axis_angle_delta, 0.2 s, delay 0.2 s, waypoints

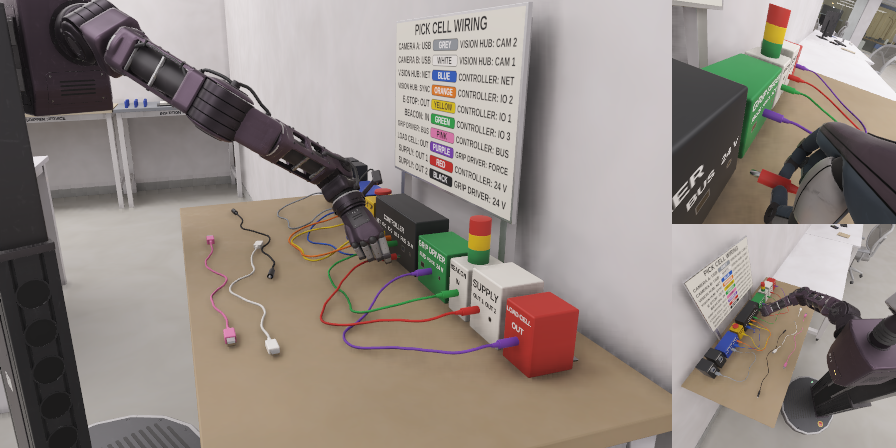R 401 -577 32, 34 -20 -92, -51 -86 0, 2, tips 15 28 90, 16 47 92, 6 38 53, -8 36 47, -18 35 43. Base. Camera -315 -1247 417, 63 72 -30, 74 -67 -2

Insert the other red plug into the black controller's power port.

position: 1.2 -0.5 0.0; rotation: -0.27 -0.16 0.95 0.9; gripper: 0.1; thumb: 0.1 0.5 -0.2; index: 0.1 -0.5 -0.3; middle: 0.0 0.0 0.0; ring: 0.0 -0.1 0.0; little: 0.0 0.0 0.0
base: 0.1 0.0 -0.1
